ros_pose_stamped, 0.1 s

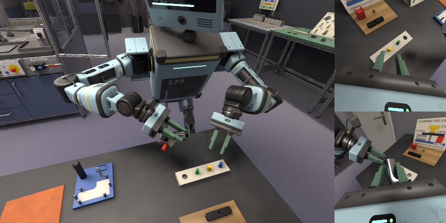R 529 -148 158, 54 76 -37, 80 -60 -7, 31. L 565 -18 95, 47 -49 -73, -72 -69 0, 30. Base. Camera 895 -279 564, -77 17 -62, 22 98 0
right_pose: {position: {x: 0.5291, y: -0.1475, z: 0.1579}, orientation: {x: -0.749, y: -0.353, z: -0.490, w: 0.274}}
right_gripper: {position: 0.0314}
left_pose: {position: {x: 0.5646, y: -0.0184, z: 0.0953}, orientation: {x: 0.854, y: -0.367, z: 0.339, w: 0.144}}
left_gripper: {position: 0.0304}
base: {forward: 0.0000, left: 0.0000, turn_left: 0.000}

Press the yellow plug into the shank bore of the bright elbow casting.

right_pose: {position: {x: 0.5289, y: -0.1476, z: 0.1584}, orientation: {x: -0.748, y: -0.354, z: -0.490, w: 0.274}}
right_gripper: {position: 0.0000}
left_pose: {position: {x: 0.5697, y: -0.0240, z: 0.0853}, orientation: {x: 0.854, y: -0.367, z: 0.339, w: 0.144}}
